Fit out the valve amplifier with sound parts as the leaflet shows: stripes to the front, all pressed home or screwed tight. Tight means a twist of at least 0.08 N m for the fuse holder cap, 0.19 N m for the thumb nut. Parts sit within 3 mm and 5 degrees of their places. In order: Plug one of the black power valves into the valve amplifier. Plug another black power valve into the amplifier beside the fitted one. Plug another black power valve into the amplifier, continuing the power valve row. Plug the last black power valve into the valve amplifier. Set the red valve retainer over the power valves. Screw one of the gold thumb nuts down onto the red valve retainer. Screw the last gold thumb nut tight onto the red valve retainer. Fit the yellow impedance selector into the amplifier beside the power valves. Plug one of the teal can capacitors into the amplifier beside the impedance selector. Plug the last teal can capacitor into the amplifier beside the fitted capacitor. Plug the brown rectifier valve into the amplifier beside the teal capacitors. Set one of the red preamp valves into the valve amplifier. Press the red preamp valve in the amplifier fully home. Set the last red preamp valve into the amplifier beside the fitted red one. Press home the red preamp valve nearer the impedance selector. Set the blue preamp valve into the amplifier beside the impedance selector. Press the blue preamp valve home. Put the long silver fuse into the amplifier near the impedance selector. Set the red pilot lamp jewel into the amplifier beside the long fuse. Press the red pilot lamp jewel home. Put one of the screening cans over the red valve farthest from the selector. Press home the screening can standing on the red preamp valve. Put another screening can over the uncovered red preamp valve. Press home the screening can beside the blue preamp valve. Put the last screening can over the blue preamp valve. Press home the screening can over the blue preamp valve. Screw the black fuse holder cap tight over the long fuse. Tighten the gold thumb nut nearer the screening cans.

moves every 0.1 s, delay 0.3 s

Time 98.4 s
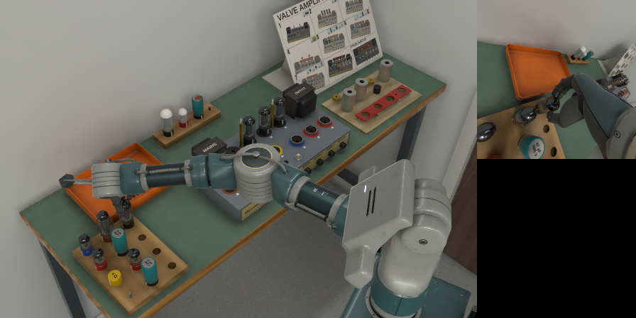C544 R427765483500600501503499600035t515521624i524571625m506571625r490541566l479539559e510707453

Rt500501500i500499500m501500500
Rt501512498i499494499m500496499r500500499l500500499
Rt502523494i499489497m500492496r500500497l500500497
hold
R501498498t502522494i498488497m499490496r500500497
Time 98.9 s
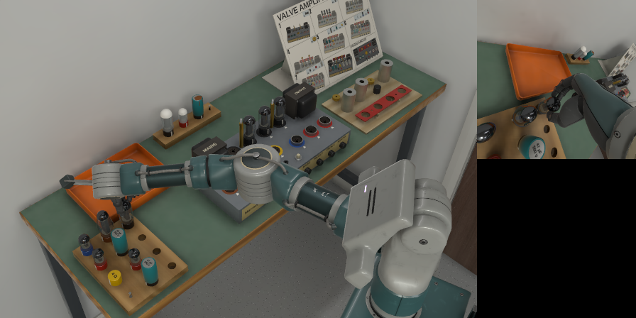C544 R427765483500600501503499600032t515521624i524568626m506567625r490541566l479539559e510707452

R501490498t502524493i498487496m499489496r500500497l501501498
R502479500t502525492i498486496l501501498
R507466504500496500500t502527491i498485495m500487495r500500497l501501498e508481512
R514459509500492500500t502528491l500500498e519475523
R521458515500488500500t502530490i498483495m500486495r500501497l500500498
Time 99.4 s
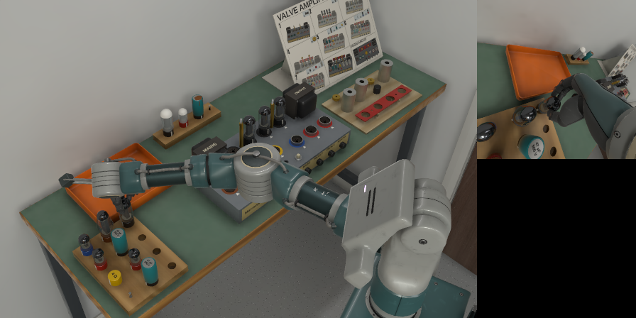C544 R427762483499600501503499600027t516524624i524567625m506566625r490541562l479540556e511706453

R525462519500484500500t503533488i497482494m499485494l500500498
R527467521500482500500t503535487i497482494m499484494r500501497l500501498
R527472521500483500500r500501498
R526476521500483500500l500501499
R526478521500482499500
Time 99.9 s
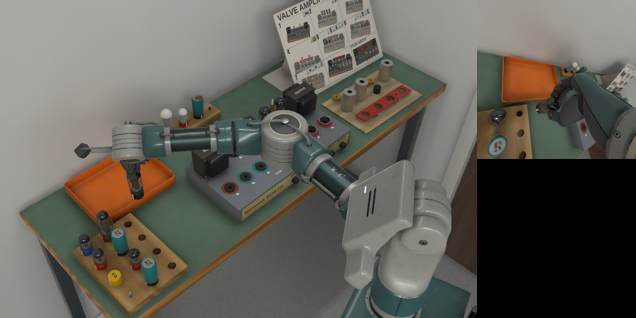C544 R436742491499600501482499598027t515524624i524566625m506565625r490541558l478541552e523695466

R527479521500482500500
R528482521499483500500e537494513
R527484521500483500500
R526485521500483500500
R526487521500482500500
